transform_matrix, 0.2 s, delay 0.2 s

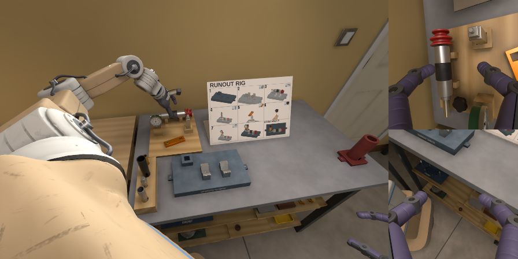R 455 -116 985, 0 80 -60, 100 -1 0, 71, tips 0 -45 146, 0 44 146. L 445 603 969, 55 11 -83, -53 -73 -44, 59, tips 0 42 146, 0 -33 146. Base. Head 47 43. Camera 74 63 1431, 50 54 -68, 74 -68 0
right matrix: 0.006 1.000 0.002 0.455 0.602 -0.006 0.799 -0.116 0.799 -0.004 -0.602 0.985; gripper: 0.071; thumb: 0.000 -0.045 0.146; index: 0.000 0.044 0.146
left matrix: 0.648 -0.528 0.548 0.445 -0.680 -0.725 0.106 0.603 0.342 -0.442 -0.830 0.969; gripper: 0.059; thumb: 0.000 0.042 0.146; index: 0.000 -0.033 0.146
base: 0.000 0.000 0.000
head: 0.828 0.745

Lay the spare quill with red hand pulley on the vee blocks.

right matrix: 0.006 1.000 0.001 0.455 0.601 -0.005 0.799 -0.116 0.799 -0.004 -0.601 0.985; index: 0.000 0.043 0.146
left matrix: 0.730 -0.475 0.492 0.463 -0.653 -0.698 0.295 0.648 0.203 -0.536 -0.819 0.927; gripper: 0.062; thumb: 0.000 0.039 0.146; index: 0.000 -0.039 0.147
